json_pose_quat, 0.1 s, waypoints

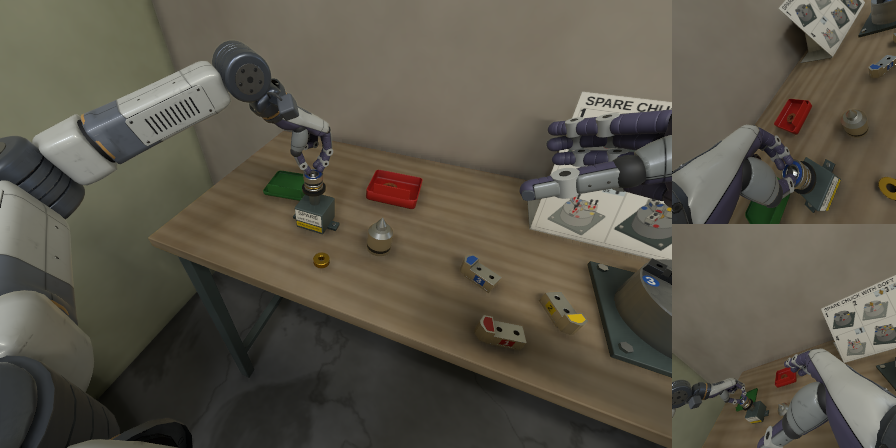R 421 -43 1183, 21 88 -42, 97 -22 1, 96, tips 15 -12 123, 21 106 124, 4 106 125, -13 107 122, -28 104 102. L 589 299 993, 0 0 -100, -88 48 0, 11, tips 16 -34 123, 23 -60 124, 6 -61 124, -10 -40 65, -21 -39 59. Camera 126 35 1319, 67 31 -68, 42 -91 0
{"right": {"position": [0.421, -0.043, 1.183], "rotation": [0.332, -0.656, -0.528, -0.425], "gripper": 0.096, "thumb": [0.015, -0.012, 0.123], "index": [0.021, 0.106, 0.124], "middle": [0.004, 0.106, 0.125], "ring": [-0.013, 0.107, 0.122], "little": [-0.028, 0.104, 0.102]}, "left": {"position": [0.589, 0.299, 0.993], "rotation": [0.001, -0.508, 0.861, 0.000], "gripper": 0.011, "thumb": [0.016, -0.034, 0.123], "index": [0.023, -0.060, 0.124], "middle": [0.006, -0.061, 0.124], "ring": [-0.010, -0.040, 0.065], "little": [-0.021, -0.039, 0.059]}}

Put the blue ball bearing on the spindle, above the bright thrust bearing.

{"left": {"position": [0.589, 0.299, 0.982], "rotation": [0.001, -0.569, 0.822, 0.000], "thumb": [0.015, -0.030, 0.125], "index": [0.024, -0.063, 0.125], "middle": [0.006, -0.064, 0.125], "ring": [-0.010, -0.040, 0.066], "little": [-0.021, -0.039, 0.060]}}
